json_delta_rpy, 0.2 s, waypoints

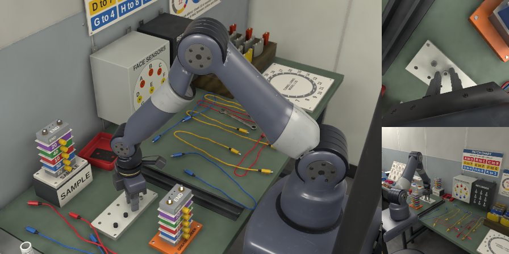R 504 148 25, 0 0 -100, -87 50 0, 23. Base. Camera -93 826 943, 42 -69 -59, -85 -52 1

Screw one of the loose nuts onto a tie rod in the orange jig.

{"arm": {"position": {"x": 0.0, "y": 0.1, "z": 0.1}, "rotation": {"roll": -0.2, "pitch": 0.2, "yaw": -0.8}, "grip": 0.00}, "base": {"forward": 0.5, "left": -0.6, "turn_left": 0.0}}
